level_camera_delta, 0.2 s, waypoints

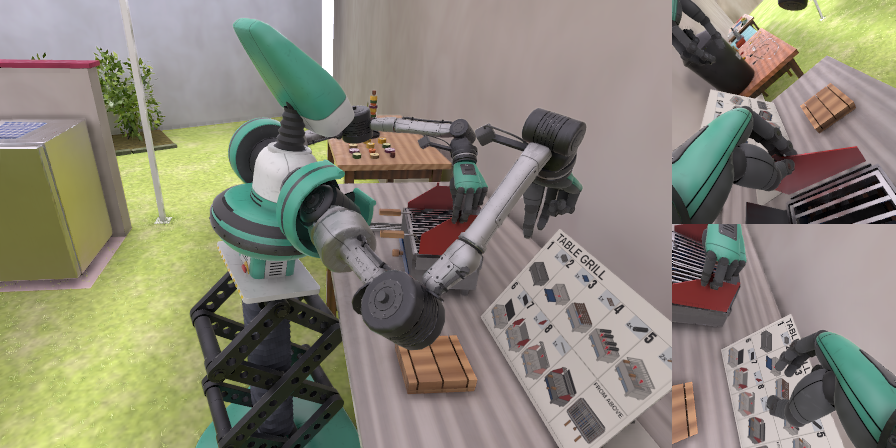R 363 344 682, 0 100 0, 63 0 78, 32, tips 15 23 124, 24 71 126, 6 71 125, -10 41 66, -21 40 60. L 311 459 948, -3 99 -14, -1 14 99, 0, tips 14 -41 123, 23 -50 125, 5 -52 124, -10 -43 56, -22 -42 51. Base. Camera 709, 1 45 89, 100 -2 0

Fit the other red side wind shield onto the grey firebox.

R500500500500500500501t500500500m500499500r500500500l500500500 L500509501500500499500t504467482i495521489m500515491r500501500l500500500 B500500501
